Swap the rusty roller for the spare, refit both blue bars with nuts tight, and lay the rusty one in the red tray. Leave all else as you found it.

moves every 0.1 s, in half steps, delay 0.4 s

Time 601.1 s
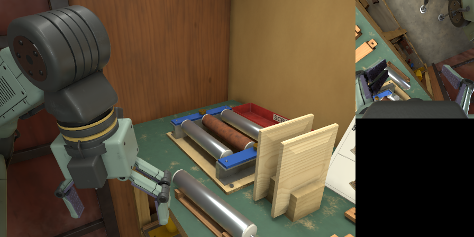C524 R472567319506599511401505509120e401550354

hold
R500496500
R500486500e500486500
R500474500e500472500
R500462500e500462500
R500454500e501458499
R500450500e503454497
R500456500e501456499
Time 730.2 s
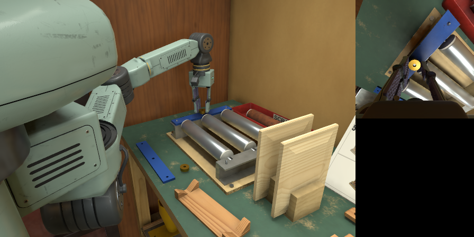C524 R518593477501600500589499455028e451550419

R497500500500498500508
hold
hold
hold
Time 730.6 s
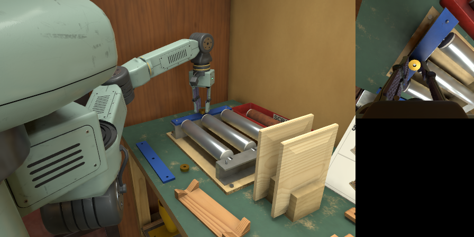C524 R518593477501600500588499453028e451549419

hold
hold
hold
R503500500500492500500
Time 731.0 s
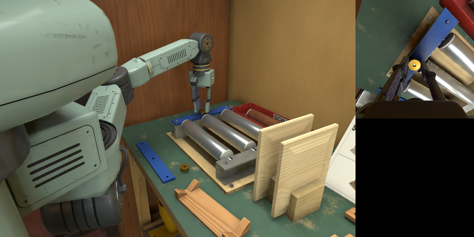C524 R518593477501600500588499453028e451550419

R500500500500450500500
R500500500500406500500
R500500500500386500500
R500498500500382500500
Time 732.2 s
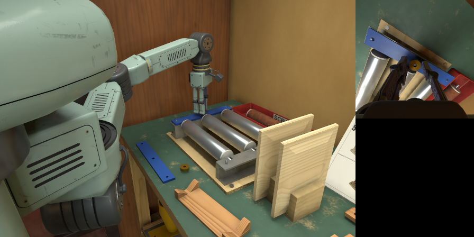C524 R517593477500600500544500590036e451547418

R500500500500382500500
R500500500500382500500
R500500500500382500500e497498497
R500500500501382499500
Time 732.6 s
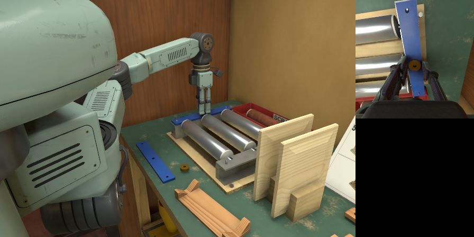C524 R517593477500600500468500595036e451545418

R500500500500384500500
R500498500500384500500
R500500500500382500500
R500500500500382500500
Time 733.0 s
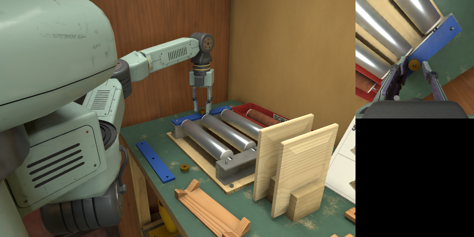C524 R517593477500600500403500523036e451544417

R500500500500382500500
R500500500500384500500
R500500500500382500500
R500500500500392500500
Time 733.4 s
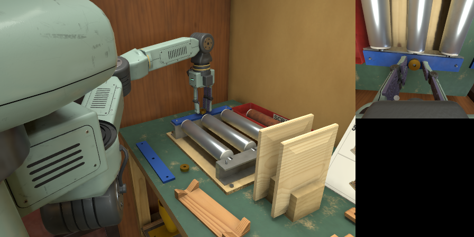C524 R517593477500600500422500438036e451542417

R500500500500432500500
R500500500500476500500
hold
hold
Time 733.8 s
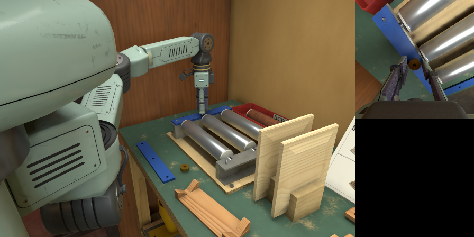C524 R517593477500600500498500400036e452539416

R500500500500500500464
hold
hold
hold
hold
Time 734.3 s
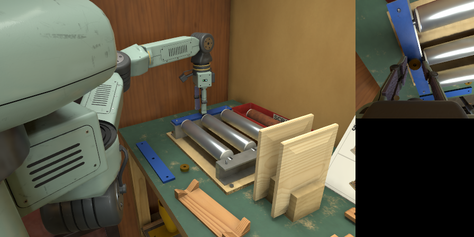C524 R517593477500600500518500402036e452538416

hold
hold
hold
R500500500500508500500
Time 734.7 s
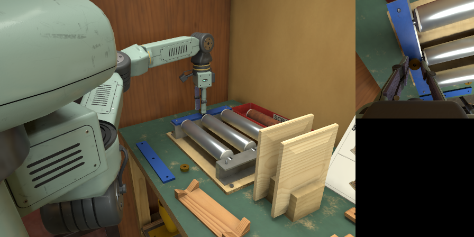C524 R517593477500600500518500402029e452538416

R500500500500550500500
R500500500500594500500
R500500500500614500500
R500500500500616500500
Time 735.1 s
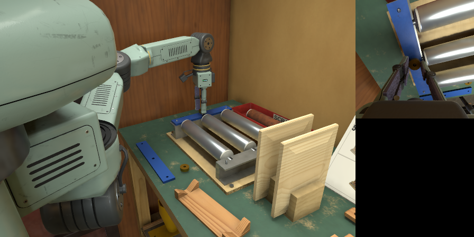C524 R517593477500600500517500402028e452538416

R500500500500618500500
R500500500500618500500
R499500499500618500500
R499500499499618501500
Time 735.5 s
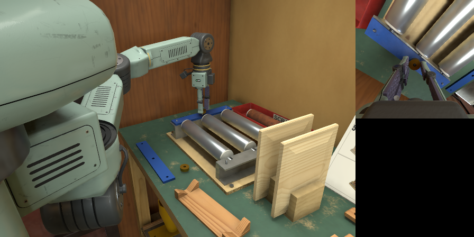C524 R517593478500600500450500413028e452540416

R499500499499616501500
R499500499499618501500
R499500499500618500500
R499500499500620500500
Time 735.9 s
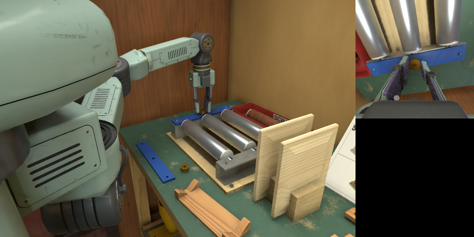C524 R518593478500600501401500485028e451543417

R499500499499618501500
R499500499499620501500
R499500499500616500500
R497500500500616500500
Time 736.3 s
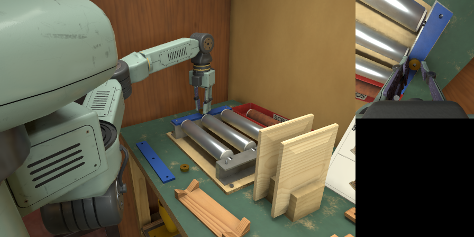C524 R518594478500600501426500567028e451545417

R497500500500616500500
R497500500501620501500
R497500500501618501500
R497500500501616501500
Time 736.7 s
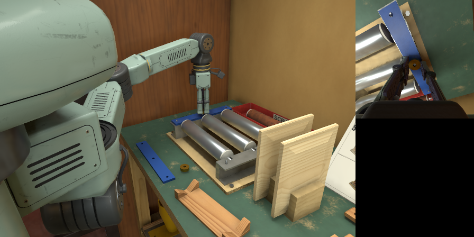C524 R518594478501600500507500600028e451547418

R497500500500618500500
R497500500499618501500
R499500501501618501500
R499500501501610501500
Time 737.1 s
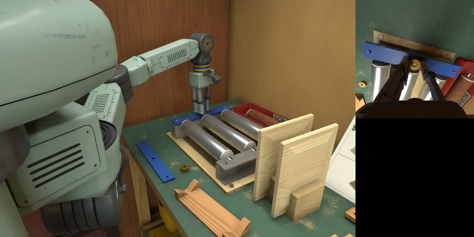C524 R518594477501600500582499557028e451548418

R499500501501570501500
hold
hold
R499500501500500500500
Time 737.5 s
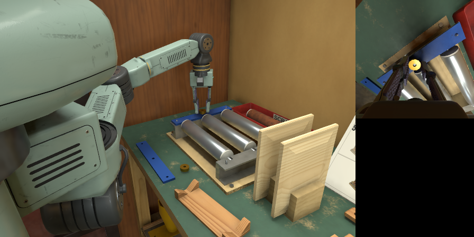C524 R518594477501600500596499473028e451549419

hold
hold
R499500501501500501510
R499500501501500501508
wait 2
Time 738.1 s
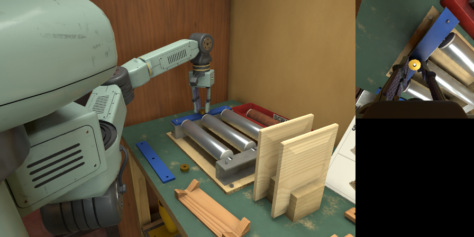C524 R518594477501600500588499453028e451550419

R501500499499492499500
R501498499499450499500
R500498500500406500500
R500498500500386500500
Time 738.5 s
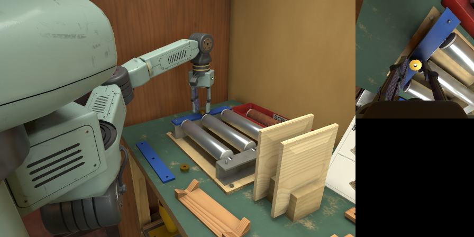C524 R517594478500600500588500453036e451549419

R500500500500384500500
R500500500500382500500
R500500500500382500500
R500500500500380500500
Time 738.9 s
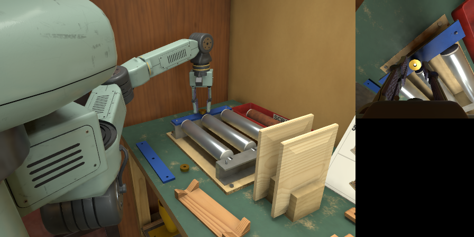C524 R517593477500600500599500489036e451549418

R500500500500382500500
R500500500500382500500
R500500500500380500500
R500500500500380500500
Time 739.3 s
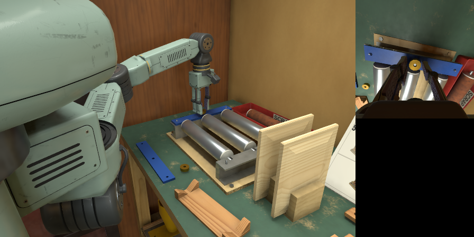C524 R517593477500600500571500570036e451548418

R500500500500384500500e499500499
R500500500500380500500
R500500500500382500500
R500498500500380500500
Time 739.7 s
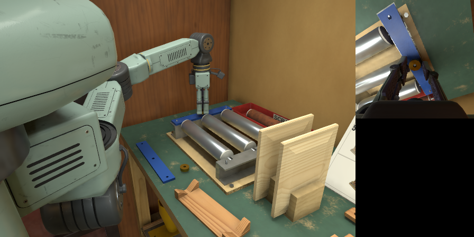C524 R517593477500600500489500599036e451546418

R500500500500384500500
R500500500500384500500
R500500500500382500500
R500498500500382500500
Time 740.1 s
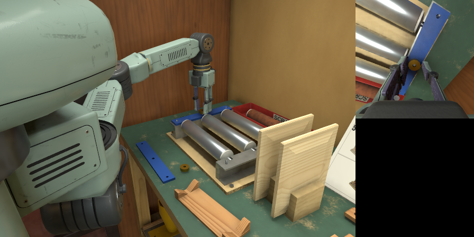C524 R517593477500600500415500553036e451545418

R500500500500384500500
R500500500500382500500
R500500500500382500500
R500500500500380500500
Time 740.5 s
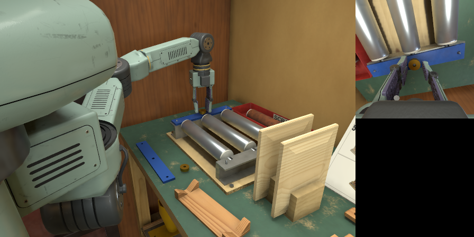C524 R517593477500600500405500467036e451543417

R500502500500390500500
R500500500500434500500
R500500500500476500500
hold
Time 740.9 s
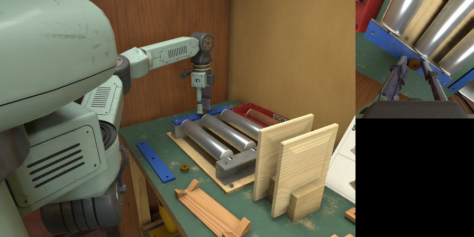C524 R517593477500600500466500406036e452541416

hold
R500500500500502500464
hold
hold
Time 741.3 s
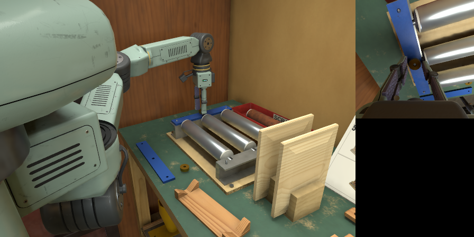C524 R517593477500600500518500402036e452539416

hold
hold
hold
hold
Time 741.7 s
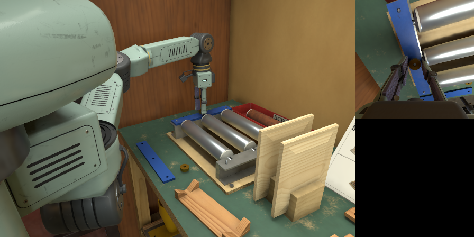C524 R517594477500600500518500402033e452539416

hold
R500500500500508500500
R500500500500550500500
R500500500500594500500
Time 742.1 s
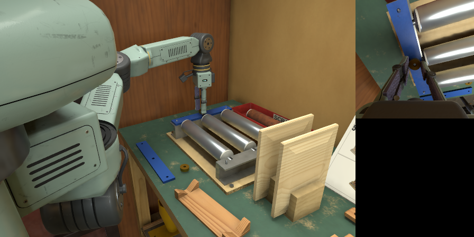C524 R517594477500600500518500402029e452539416

R500500500500614500500
R500500500500618500500
R500500500500620500500
R499500499500620500500
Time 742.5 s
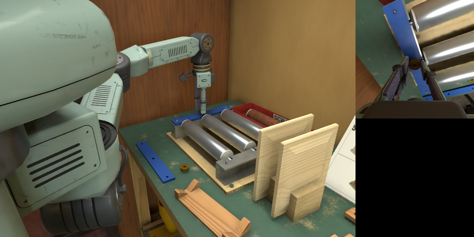C524 R517594477500600500502500400028e452539416

R499500499500618500500
R499500499500618500500
R499500499500616500500
R499500499500618500500
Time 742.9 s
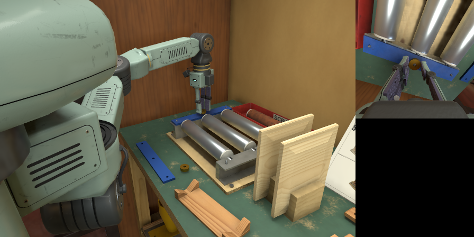C524 R518594478500600500424500435028e451542417

R499500499500616500500
R499500499500616500500
R499500499500616500500
R499500499499616501500
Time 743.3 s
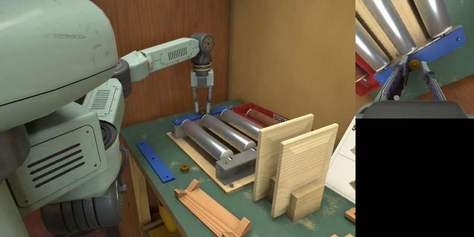C524 R518594478500600500402500519028e451544417

R497500500499618501500
R497500500500618500500
R497500500500618500500
R497500500500618500500
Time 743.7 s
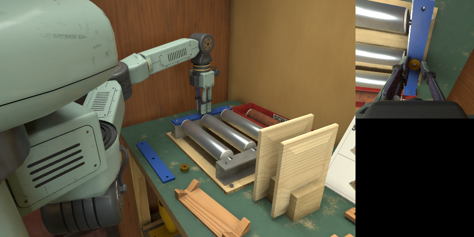C524 R518594478500600500443500582028e451546418

R497500500503620503500
R497500500501618501500
R497500500500618500500
R499500501500618500500
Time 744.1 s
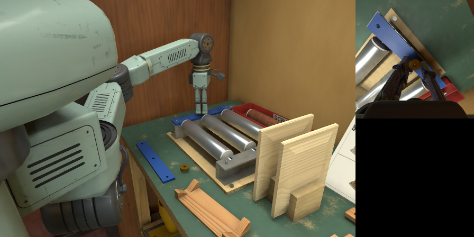C524 R518594477501600500528500596028e451548418

R499500501500620500500
R499500501500610500500
R499500501500570500500
hold
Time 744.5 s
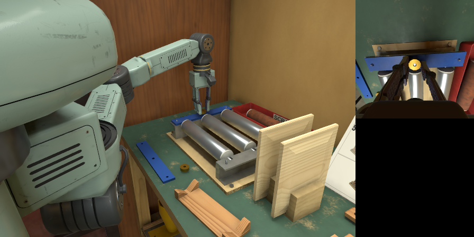C524 R518594477500600500596500527028e451549418

hold
R499500501500500500500
hold
hold
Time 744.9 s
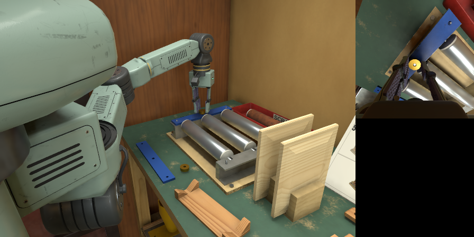C524 R518594477500600499589500455028e451550419

R499500501500498500510
R499500501500498500508
hold
hold
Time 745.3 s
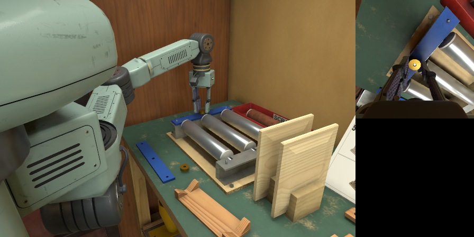C524 R518594477500600499588500453028e451550419

R501500499500492500500
R501498499500450500500
R500498500500406500500
R500498500500386500500
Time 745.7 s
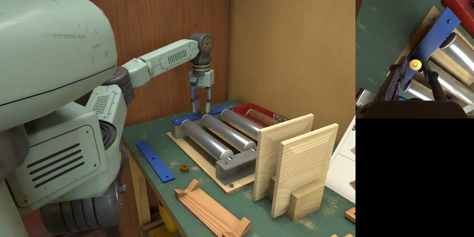C524 R517594478500600500589500454036e451550419

R500498500500382500500
R500500500500380500500
R500500500500382500500
R500500500500384500500
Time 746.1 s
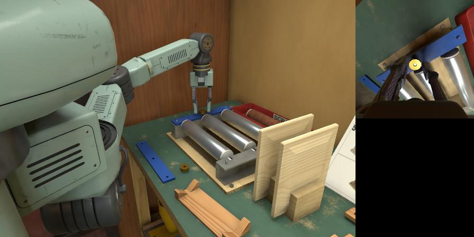C524 R517594477500600500600500499036e451549419

R500500500500382500500
R500500500500382500500
R500500500500382500500
R500500500500382500500
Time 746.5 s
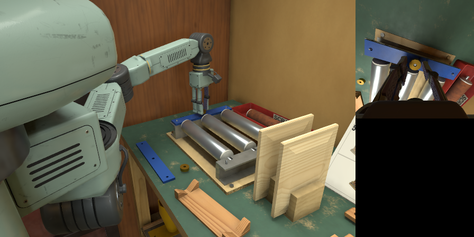C524 R517593477500600500563500577036e451548418

R500500500500384500500
R500500500500384500500e499498499
R500500500500384500500
R500500500500382500500
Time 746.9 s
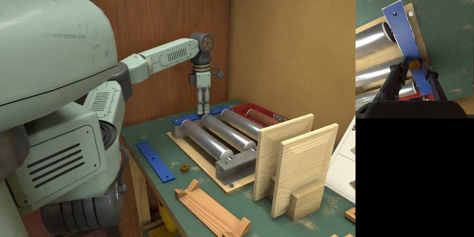C524 R517593477500600500490500599036e451546418

R500500500500384500500
R500502500500384500500
R500502500500390500500
R500500500500430500500
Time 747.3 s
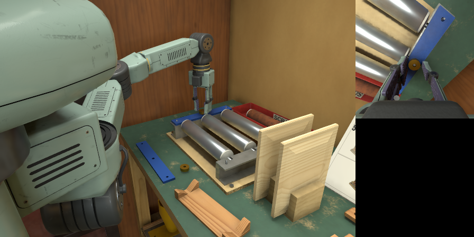C524 R517593477500600500411500545036e451545418

hold
hold
hold
R500500500500500500464
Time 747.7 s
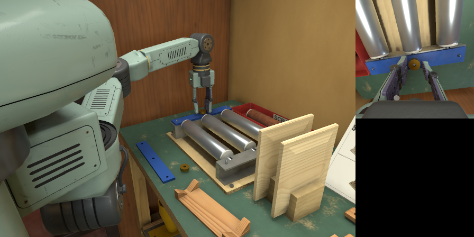C524 R517594478500600500404500472036e451543417

hold
hold
hold
hold
hold
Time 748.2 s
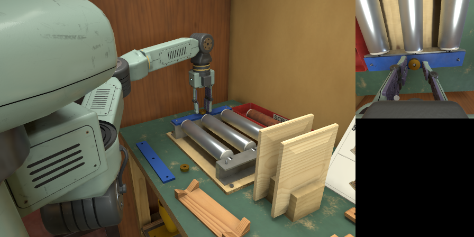C524 R517594477500600500408500462035e451543417

hold
hold
R500500500500526500500
R500500500500574500500
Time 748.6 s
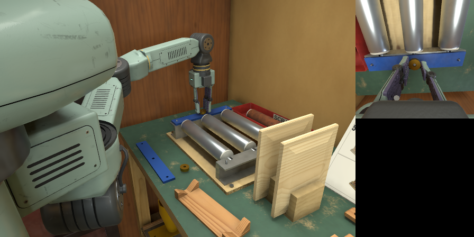C524 R518594478500600500408500462028e451543417

R500502500500606500500
R499502499500618500500
R499502499500620500500
R499502499500618500500
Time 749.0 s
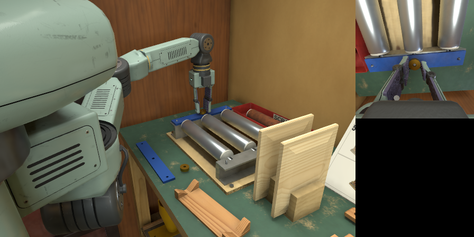C524 R518594478500600500405500469028e451543417

R499502499501620501500
R499502499501616501500
R499500499499616501500
R499500499499616501500
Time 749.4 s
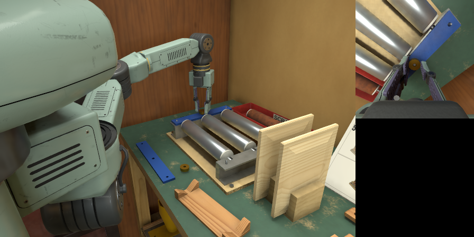C524 R518594478500600500414500551028e451545417

R499500499499620501500
R499500499500620500500
R499500499501606501500
R499500499501590501500
